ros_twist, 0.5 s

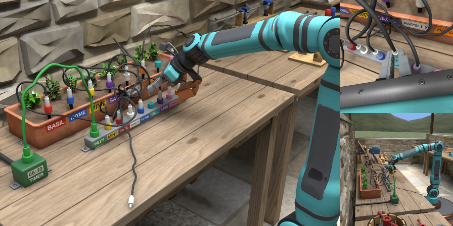R 699 7 911, 60 39 -70, 54 -84 0, 10. Camera -297 969 1527, 61 -65 -46, -72 -69 1

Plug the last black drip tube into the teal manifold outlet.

twist: {linear: {x: 0.001, y: 0.000, z: -0.001}, angular: {x: 0.00, y: 0.00, z: 0.00}}
gripper: {position: 0.000}
